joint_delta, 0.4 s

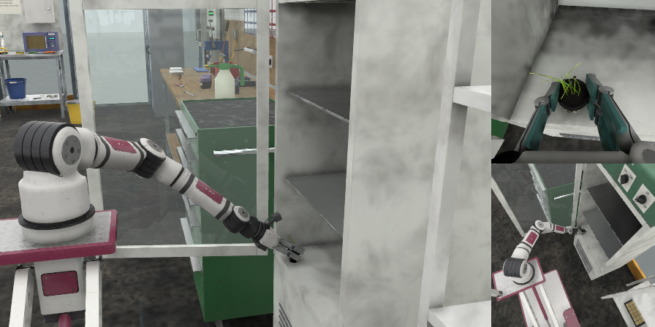R joints 30 105 -54 65 17 -12 -117, 583 -687 40, 6 -82 -57, -100 -8 1, 38. Torso joints 408. Camera -878 -195 814, 93 -21 -29, -22 -98 -1

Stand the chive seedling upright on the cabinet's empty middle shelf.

R473449525590468461503499
